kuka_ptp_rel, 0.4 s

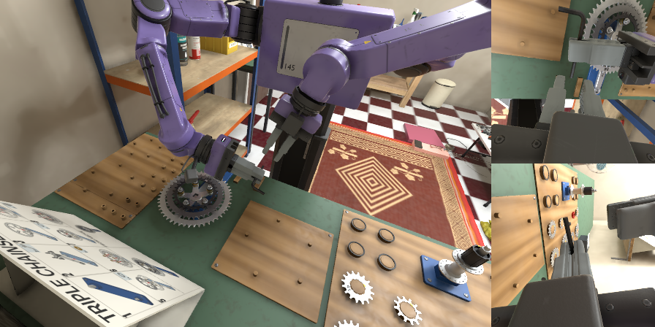R joints 101 37 46 96 37 -52 148, 464 -18 173, -14 95 -27, -16 24 96, 4. L joints 126 30 57 121 -61 -52 98, 422 -3 225, 16 -31 -94, 4 -95 32, 22. Torso joints 818. Base. Camera 840 99 546, -70 -28 -65, -43 90 8

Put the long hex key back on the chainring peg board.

R: PTP_REL {A1 -0.05, A2 0.06, A3 0.00, A4 -0.08, A5 0.00, A6 -0.14, A7 0.05}
R: GRIP(0.0)
L: PTP_REL {A1 -2.51, A2 -4.78, A3 -2.19, A4 -2.43, A5 -4.34, A6 3.67, A7 2.27}
